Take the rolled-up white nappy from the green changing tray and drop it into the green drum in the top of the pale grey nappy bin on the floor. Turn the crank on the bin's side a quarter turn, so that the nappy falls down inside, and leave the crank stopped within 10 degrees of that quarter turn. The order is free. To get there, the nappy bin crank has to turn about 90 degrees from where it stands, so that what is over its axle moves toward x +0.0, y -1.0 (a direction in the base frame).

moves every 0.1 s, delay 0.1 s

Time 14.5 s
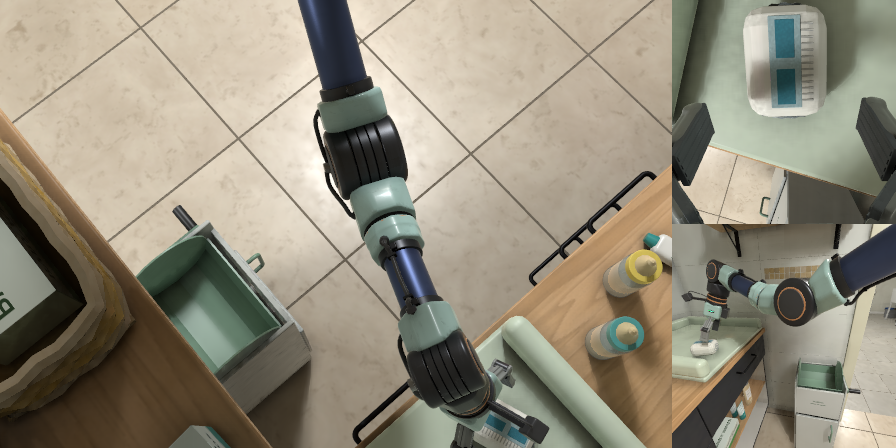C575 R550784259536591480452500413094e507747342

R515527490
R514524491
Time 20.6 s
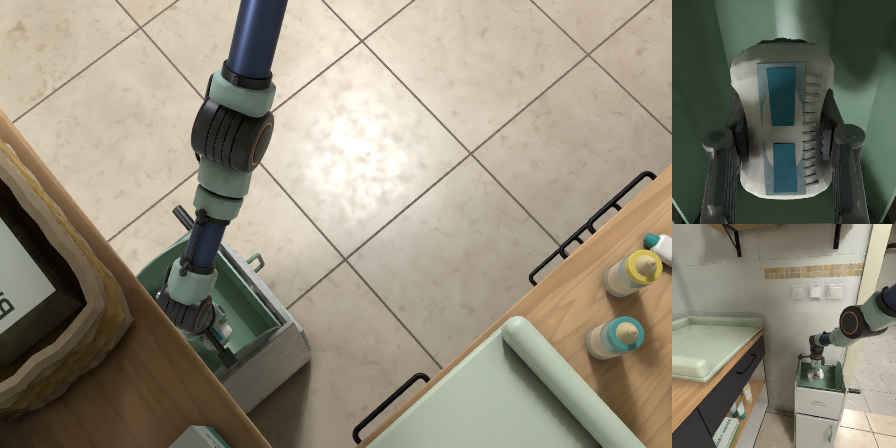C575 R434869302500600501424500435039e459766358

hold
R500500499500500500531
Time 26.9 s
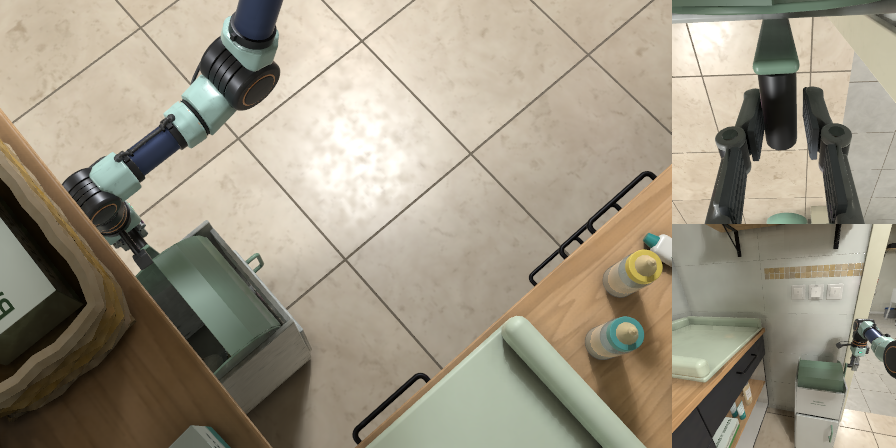C575 R401846340501600500425501434026e458783391

hold
hold
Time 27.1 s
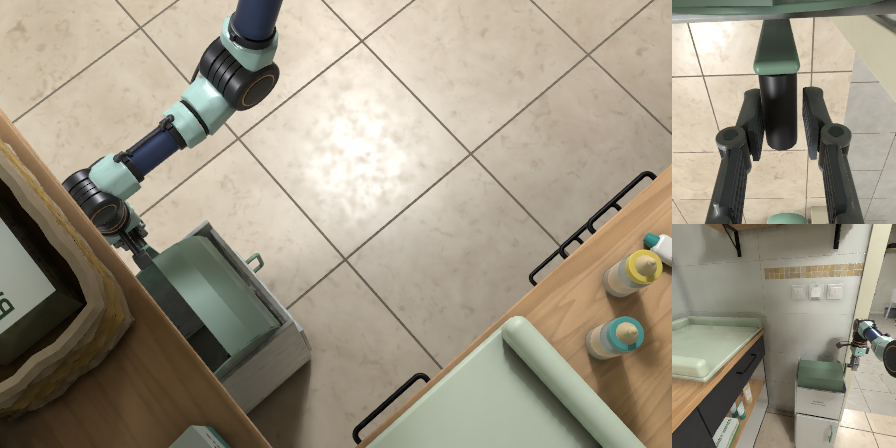C575 R401846340501600500425501434026e458783391

hold
R500500500500500500540
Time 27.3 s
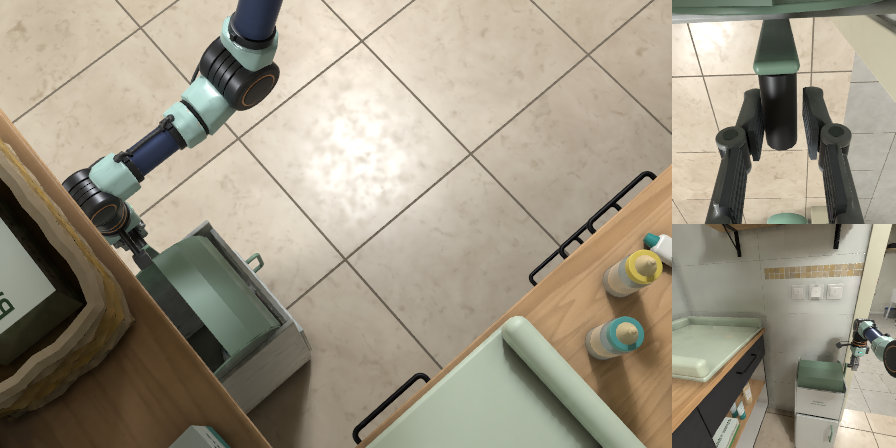C575 R401846340501600500425500434026e458783391

R500500500500500500540
R500500500500500500540
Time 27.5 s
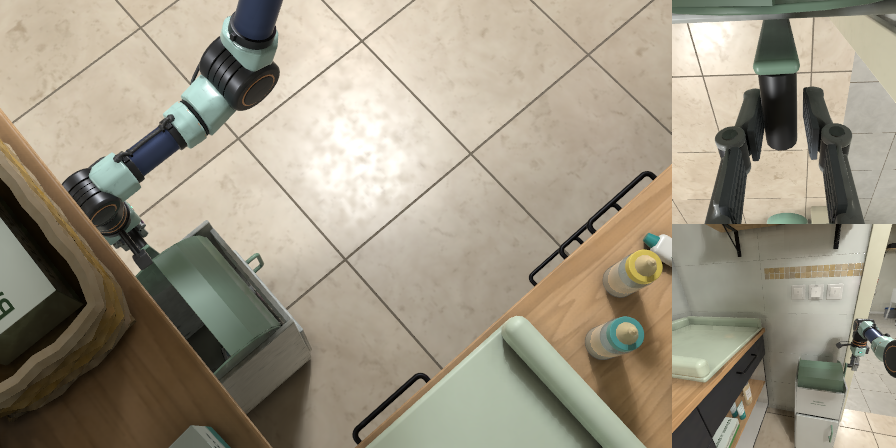C575 R401846340501600500425500434030e458783391

R500500500500500500536
hold
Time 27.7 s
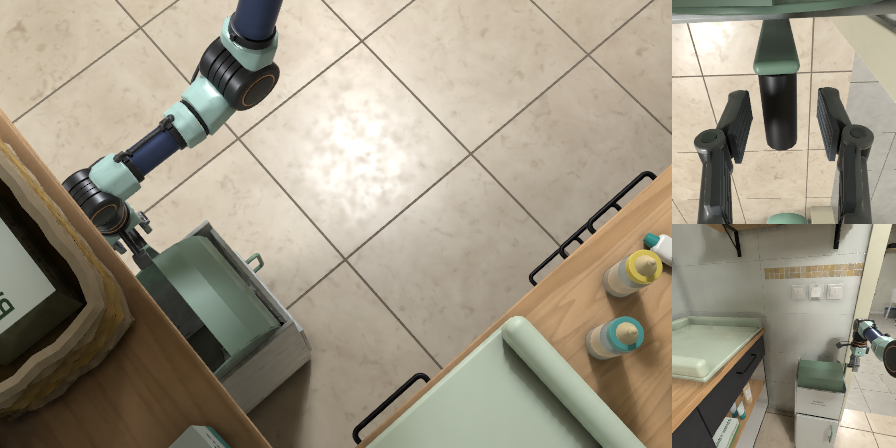C575 R401846340501600500425500434053e458783391

hold
hold
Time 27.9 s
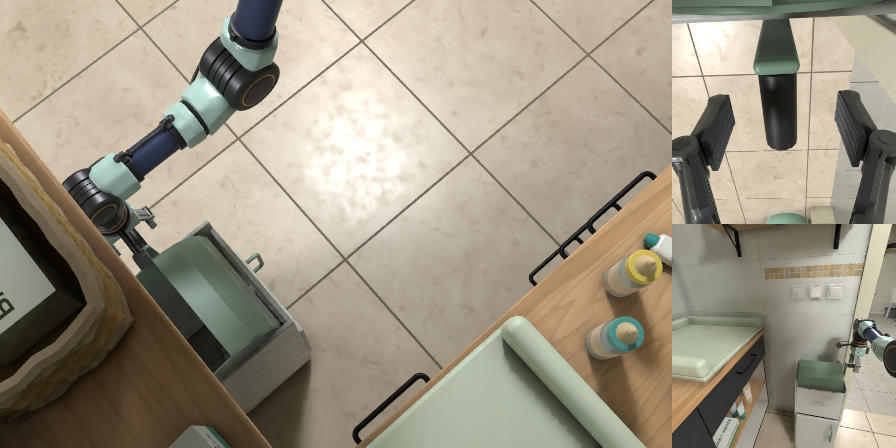C575 R401846340501600500425500434071e458783391

hold
R500495500
R500483500
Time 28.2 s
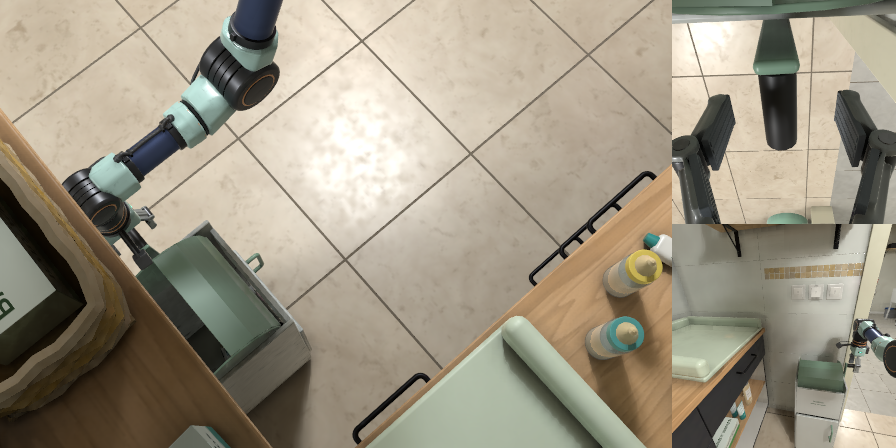C575 R401846340501600500425500434071e458783391

R500470497500500501500
R501460489
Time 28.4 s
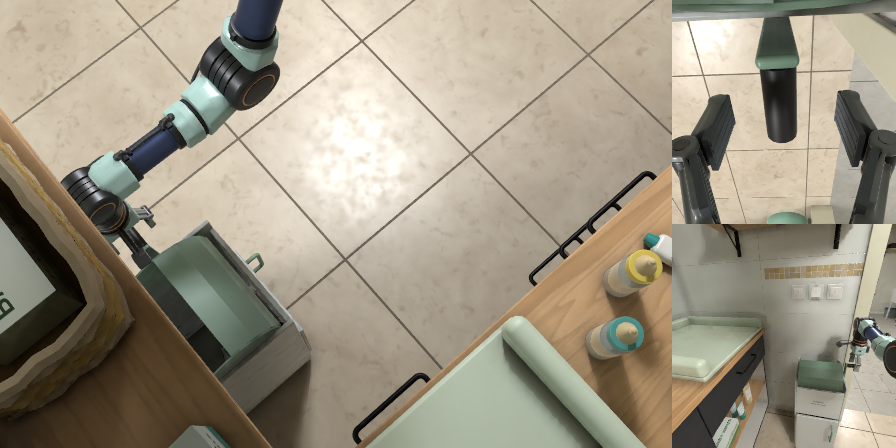C575 R401843340500600500425500434071e458783391

R502460478
R503469464
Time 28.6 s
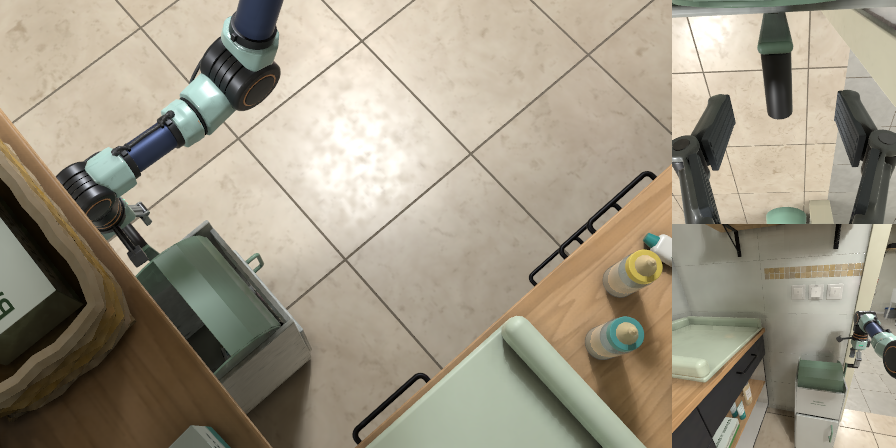C575 R402835338499600500425499434071e458783390

R504480459
R504488463
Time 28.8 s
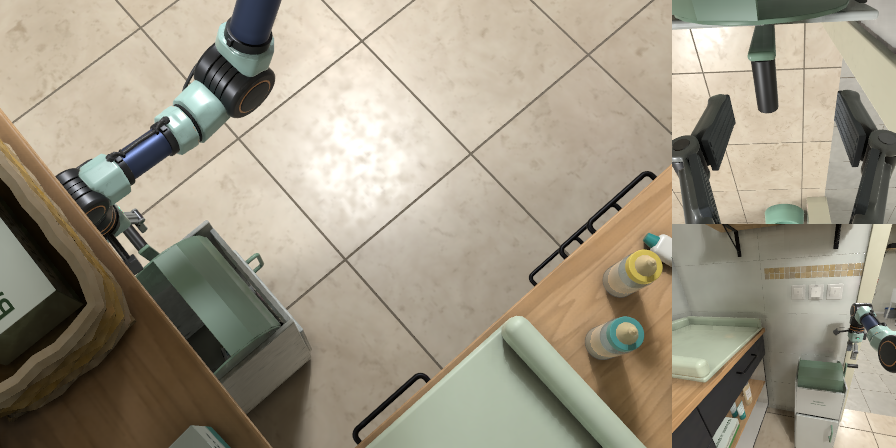C575 R402828331499600500425499434071e456780386

R502493476
R501497488
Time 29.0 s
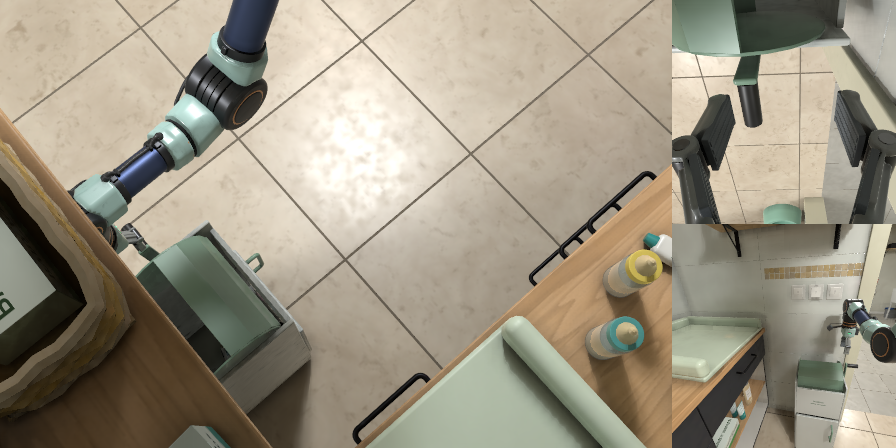C575 R403825323500600500425500434071e453777380

hold
hold
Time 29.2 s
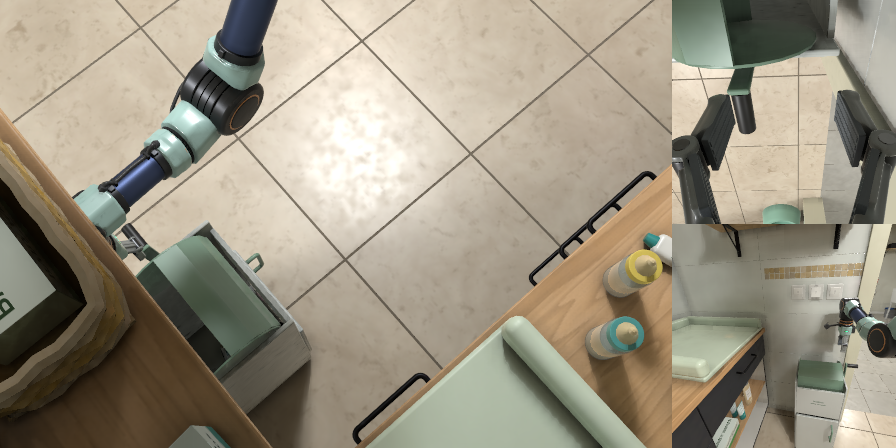C575 R403824320500600500425500434071e453776378

hold
hold
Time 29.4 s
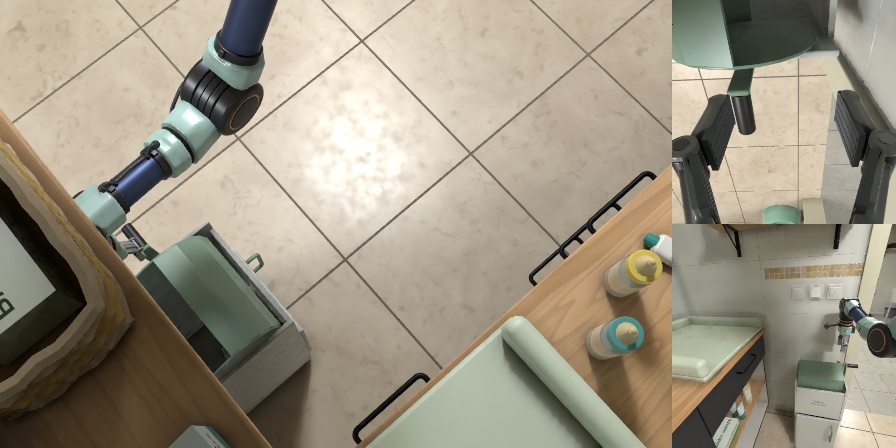C575 R403824320500600500425500434071e453776378

hold
hold
